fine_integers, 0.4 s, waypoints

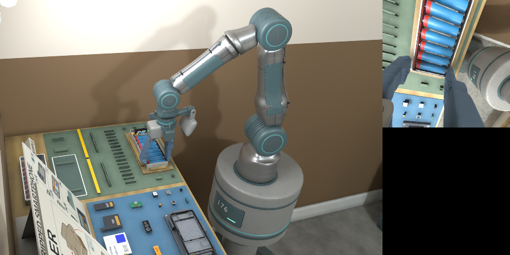R 355 -172 42, -8 4 -100, -92 37 9, 71. Base. Camera 1198 658 958, -63 -55 -55, -71 69 13
35452,-17239,4222,17285,-25658,-1155,7143,0,0,0

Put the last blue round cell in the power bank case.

35723,-17371,4609,17283,-25651,-1169,7841,16,2,2
